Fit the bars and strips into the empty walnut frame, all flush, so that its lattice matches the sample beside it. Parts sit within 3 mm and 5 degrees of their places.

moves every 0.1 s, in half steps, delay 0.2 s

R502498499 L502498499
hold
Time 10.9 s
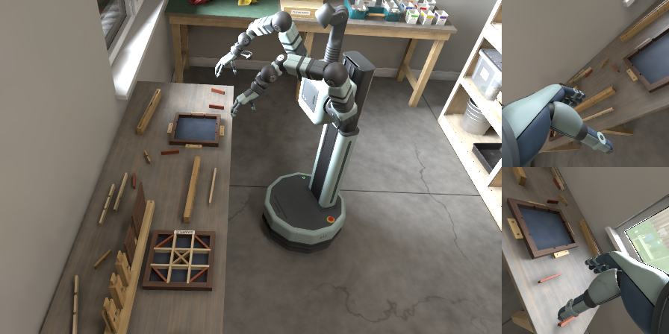C544 R485766701500600500407500464081t513490603i518589604m503590605r489590602e547681679 L508744588501600500593499536081t513510603i518411604m503411605r489410602e592681570

Li501500500r500509501
Lm501500500r500536496
Li502500500m502500500r502554473
Lr502543457
Lr502520462
hold
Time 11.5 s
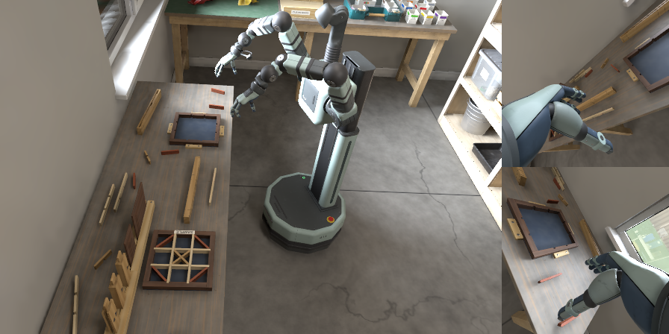C544 R485765701500600500407500464081t513490603i518589604m503590605r489590602e547681679 L508744588501600499593499536081t513510603i519411604m504411605r489447596e592681570

hold
Lr500499496
hold
Ri501500500r500491501
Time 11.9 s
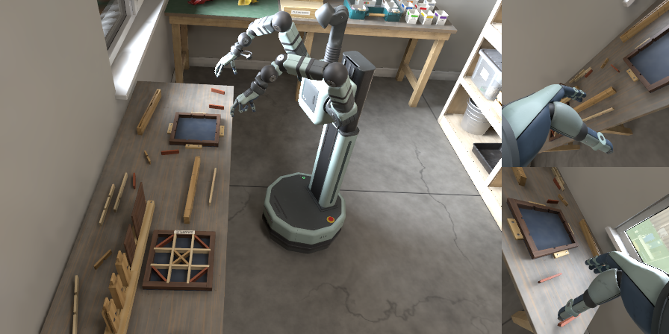C544 R485765701500600500407500464081t513490603i518589604m503590605r489590602e547681679 L508744588501600499593499536081t513511603i520411604m505411605r491467559e592681570

Rm501500500r500464495
Ri502500500m502500500r502447473
Rr502457456
Rr502481464
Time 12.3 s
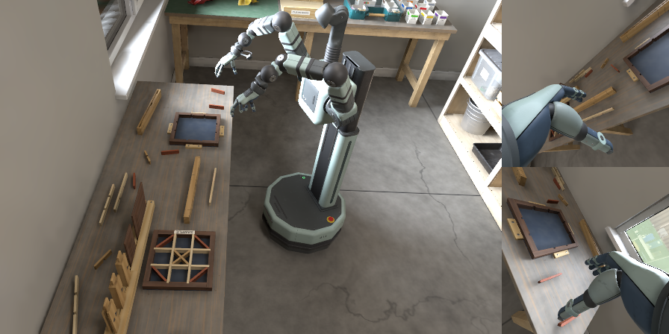C544 R485765701500600500407500464081t513490603i518589604m504590605r489576603e547681679 L508744588501600499593499536081t513511603i520411604m505411605r491466556e592681570

Rr501496482
Rr500499494
Ri500499501r500500495 Li500501501
Rt500503501i500494501m500496500 L507500489500498500500t500496501i500506501m500504500
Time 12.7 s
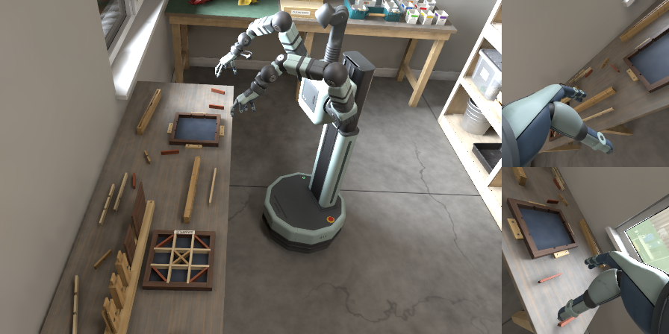C544 R485765701500600500407500464081t513489603i520589604m505590605r491533560e547681679 L508744588501600499593499536081t513511603i520411604m505411605r491466556e592681570

Rt500507501i500490501m500493500r500501498 L510500474500496500500t500493501i500510501m500507500
Rt500510501i500489500m500490500 L516500453502492499500t500490501i500511500m500510500
Rt500511500m500489500 L522498432502488499500t500490500m500511500
Rt500511500i500494499m500489500 L528498416502484499500t500490500i500506499m500511500
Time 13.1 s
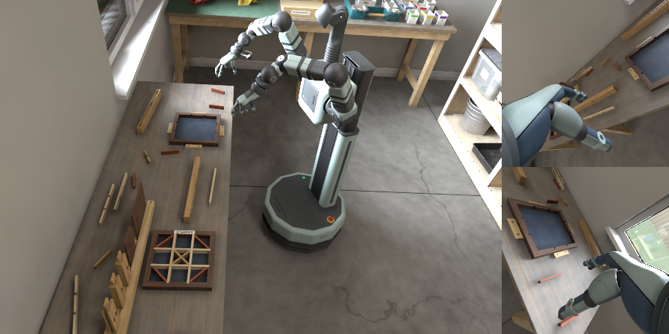C544 R485766702500600500407500464079t513492604i520582606m505586605r491534556e547681679 L509744586501600499593499537078t513507604i520418606m505414605r491466556e593681568

Rt500511500i500493500m500489500 L531498406502482499500t500489500i500507500m500511500
Rt500511500i500490500m500489500 L533500399501480497500t500489500i500510500m500511500
Rt500511500i500489500m500489500 L531500400501482497500t500488500i500511500m500511500
Rt500511500i500489500m500489500 L532500402502482499500t500489500i500511500m500511500
